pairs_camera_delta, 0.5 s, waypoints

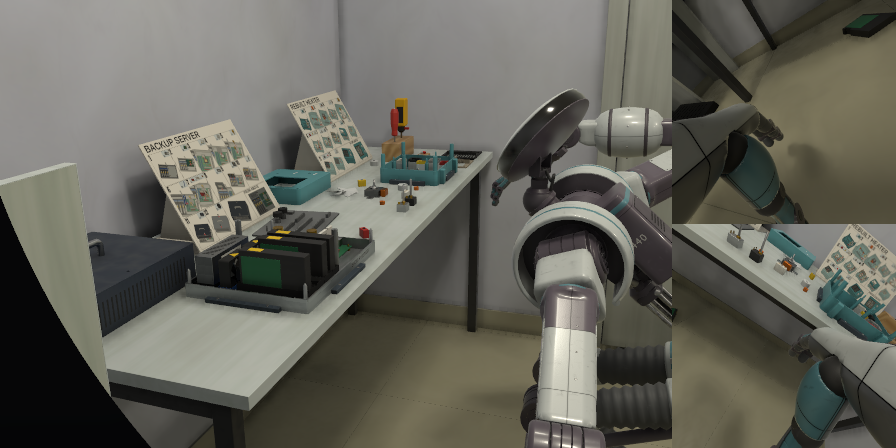R 580 -60 2134, 4 96 29, -92 -8 39, 119, tips 21 -28 143, 30 144 145, 6 145 145. L 307 838 1445, 4 96 29, 99 -7 11, 119, tips 21 13 152, 30 -129 154, 6 -129 155. Base. Camera 1325, -4 -96 -29

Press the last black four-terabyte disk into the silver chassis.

R: position x=+0 y=+8 z=+2 rotation rx=+0.0 ry=+0.0 rz=+0.0 thumb thumb_x=+0 thumb_y=+0 thumb_z=+0 middle middle_x=+0 middle_y=-1 middle_z=+1 | L: position x=+0 y=+8 z=+2 rotation rx=+0.0 ry=+0.0 rz=+0.1 thumb thumb_x=+0 thumb_y=+0 thumb_z=+0 index index_x=+0 index_y=-1 index_z=+0 middle middle_x=+0 middle_y=+0 middle_z=+0 | base forward=+0 left=+0 turn_left=+0.0
